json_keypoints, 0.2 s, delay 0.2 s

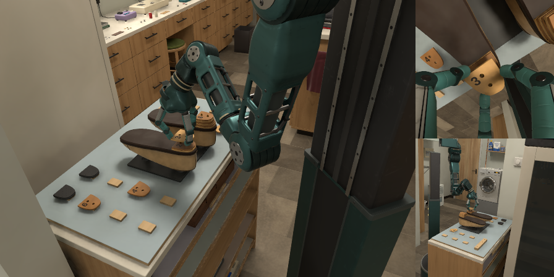R 193 -331 154, 0 1 -100, -92 38 0, 51, tips 0 -34 151, 30 17 151, -30 17 152. Base. Camera 351 427 664, -24 -79 -57, -94 33 -5
{"arm": {"points": [193.0, -331.3, 273.7, 226.3, -344.3, 153.7, 160.3, -316.9, 153.7], "thumb": [0.0, -33.6, 151.2], "index": [29.7, 17.1, 151.3], "middle": [-29.6, 17.1, 151.8]}, "base": [0.0, 0.0, 0.000]}

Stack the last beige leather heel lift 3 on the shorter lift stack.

{"arm": {"points": [193.3, -330.7, 252.3, 219.9, -340.9, 132.3, 167.4, -319.0, 132.3], "thumb": [0.0, -23.5, 148.0], "index": [14.7, 10.1, 146.3], "middle": [-13.6, 10.1, 146.2]}}
